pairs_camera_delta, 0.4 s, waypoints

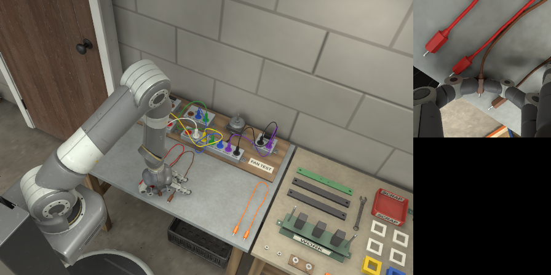R -188 220 1471, -1 63 78, 97 -19 17, 5, tips 0 -18 157, 30 111 168, 0 11 160, -30 111 168. Base. Camera 1289, 6 -64 -77

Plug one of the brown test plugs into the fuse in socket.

position x=+1 y=-4 z=-4 grip=-5 thumb thumb_x=+0 thumb_y=+9 thumb_z=-4 index index_x=+0 index_y=-2 index_z=+2 middle middle_x=+0 middle_y=-14 middle_z=-8 ring ring_x=+0 ring_y=-4 ring_z=+2 | base forward=+0 left=+0 turn_left=+0.0
